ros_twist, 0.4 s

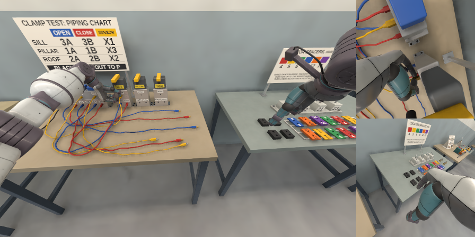R 538 -393 259, 15 17 -98, 50 -86 -7, 60, tips 22 3 153, 21 113 154, 9 54 92. L 995 331 97, 23 -86 -46, 0 -48 88, 0, tips 21 -44 133, 28 -70 137, 9 -56 79. Base. Head -4 40. Camera 224 -6 532, 77 -5 -64, -7 -100 0

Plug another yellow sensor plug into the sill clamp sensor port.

right_twist: {linear: {x: 0.000, y: 0.000, z: 0.000}, angular: {x: 0.00, y: 0.00, z: 0.00}}
right_gripper: {position: 0.061}
right_thumb: {thumb_x: 0.000, thumb_y: 0.000, thumb_z: 0.000}
right_index: {index_x: 0.000, index_y: 0.000, index_z: 0.000}
right_middle: {middle_x: 0.000, middle_y: 0.000, middle_z: 0.000}
left_twist: {linear: {x: -0.011, y: 0.000, z: 0.001}, angular: {x: 0.00, y: 0.00, z: 0.00}}
left_gripper: {position: 0.000}
left_thumb: {thumb_x: -0.013, thumb_y: 0.049, thumb_z: 0.024}
left_index: {index_x: -0.009, index_y: -0.052, index_z: 0.034}
left_middle: {middle_x: 0.000, middle_y: 0.000, middle_z: 0.000}
cmd_vel: {linear: {x: 0.001, y: 0.000}, angular: {z: -0.001}}
head: {pan: 0.00, tilt: 0.00}
